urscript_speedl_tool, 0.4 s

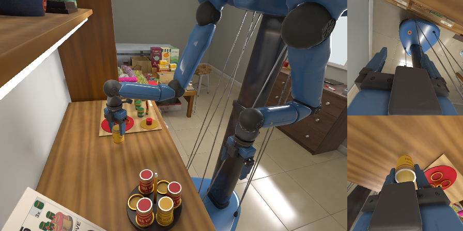R -234 533 684, 0 100 1, -91 0 41, 49. L 278 514 477, 0 100 0, -45 0 89, 94. Base. Camera 645, 4 53 85, 100 -8 0

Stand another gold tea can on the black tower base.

speedl(in_tool([0.215, -0.118, -0.001, 0.00, 0.00, -0.23]), a=5) # right
rq_move(153) # right
speedl(in_tool([0.000, 0.000, 0.000, 0.00, 0.00, 0.00]), a=5) # left
rq_move(0) # left
set_base([0.000, 0.000, 0.000])
